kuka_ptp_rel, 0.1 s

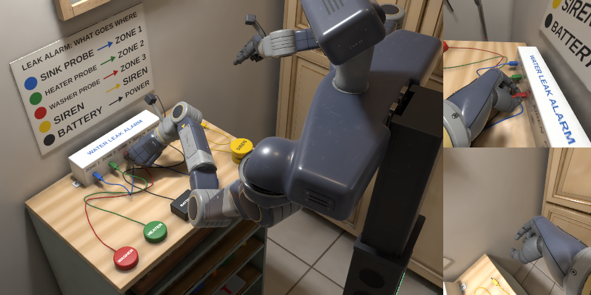R joints 81 91 -91 125 -144 77 -39, 489 -358 225, 67 18 -72, 26 -97 0, 12, tips 15 27 124, 15 66 125, 6 44 74, -10 40 66, -22 39 60. L joints -22 46 -27 54 -29 -88 143, 644 11 41, 67 -17 -73, -10 -99 13, 0, tips 12 -40 123, 15 -60 127, 7 -45 62, -10 -43 56, -22 -42 51. Torso joints 626. Base. Camera -196 806 1072, 41 -62 -67, -85 -53 -2

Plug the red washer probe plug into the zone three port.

R: PTP_REL {A1 -0.09, A2 -0.03, A3 -0.05, A4 -0.14, A5 -0.01, A6 -0.05, A7 -0.03}
R: GRIP(12.4)
L: PTP_REL {A1 -0.12, A2 0.30, A3 0.05, A4 -0.60, A5 0.07, A6 0.25, A7 0.11}
